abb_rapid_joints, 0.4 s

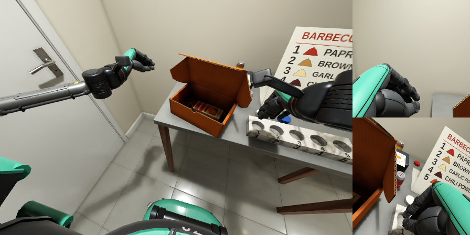R joints 110 66 -96 143 -130 88 -81, 439 -170 139, 20 7 -98, 93 -32 17, 0, tips 15 39 125, 21 52 126, 4 52 126, -13 53 122, -27 54 109. L joints 78 85 -78 129 -3 -37 127, 567 238 195, 68 -46 -56, -73 -39 -56, 0, tips 15 -38 124, 21 -51 126, 4 -52 126, -12 -55 121, -27 -55 109. Torso joints 227. Base. Head 14 41. Camera 143 20 414, 63 18 -76, 24 -97 -4
T_ROB_R: MoveAbsJ [110.3,65.9,-95.9,142.9,-130.1,87.7,-81.1], vmax, fine, tool0;
T_ROB_R: g_MoveTo 0.0;
T_ROB_R: Set_thumb [15.2,39.2,124.7];
T_ROB_R: Set_index [21.3,51.8,126.1];
T_ROB_R: Set_middle [3.6,51.8,125.9];
T_ROB_R: Set_ring [-13.0,53.0,121.7];
T_ROB_R: Set_little [-27.5,54.2,109.4];
T_ROB_L: MoveAbsJ [78.2,84.6,-78.1,129.3,-2.6,-36.8,127.5], vmax, fine, tool0;
T_ROB_L: g_MoveTo 0.0;
T_ROB_L: Set_thumb [15.4,-38.4,124.4];
T_ROB_L: Set_index [21.4,-51.4,125.6];
T_ROB_L: Set_middle [3.5,-52.2,125.6];
T_ROB_L: Set_ring [-12.1,-55.1,121.5];
T_ROB_L: Set_little [-27.4,-54.5,109.2];
Set_torso [227.2];
Set_base [0.0,0.0,0.0];
Set_head [14.1,41.4];

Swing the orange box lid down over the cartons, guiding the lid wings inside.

T_ROB_R: MoveAbsJ [114.4,36.4,-103.9,139.2,-122.9,108.5,-60.7], vmax, fine, tool0;
T_ROB_R: g_MoveTo 0.6;
T_ROB_R: Set_thumb [17.1,57.1,117.8];
T_ROB_R: Set_index [20.3,42.0,121.8];
T_ROB_R: Set_middle [4.6,47.4,123.2];
T_ROB_R: Set_ring [-13.0,51.2,121.6];
T_ROB_R: Set_little [-27.4,53.9,109.3];
T_ROB_L: MoveAbsJ [89.7,80.6,-78.9,120.5,44.0,-32.6,82.6], vmax, fine, tool0;
T_ROB_L: Set_thumb [16.8,-53.3,119.1];
T_ROB_L: Set_index [20.5,-43.1,122.3];
T_ROB_L: Set_middle [4.5,-46.8,123.5];
T_ROB_L: Set_ring [-12.1,-50.8,121.4];
T_ROB_L: Set_little [-27.5,-53.2,109.1];
Set_torso [228.4];
Set_base [-0.1,0.1,0.0];
Set_head [14.0,41.3];
